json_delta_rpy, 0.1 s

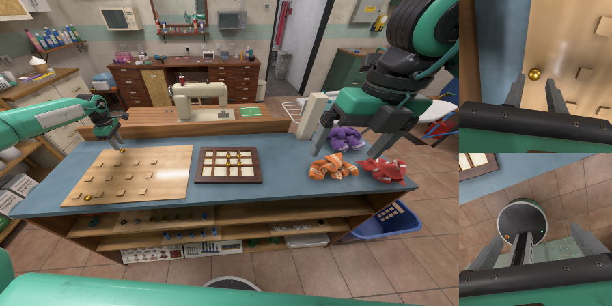R 385 -217 315, 0 0 -100, 0 -100 0, 110. L 661 572 53, 0 -1 -100, -99 -14 0, 34. Base. Camera 137 6 531, 72 5 -69, 6 -100 0

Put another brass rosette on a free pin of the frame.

{"left": {"position": {"x": 0.2, "y": 0.4, "z": 0.1}}}
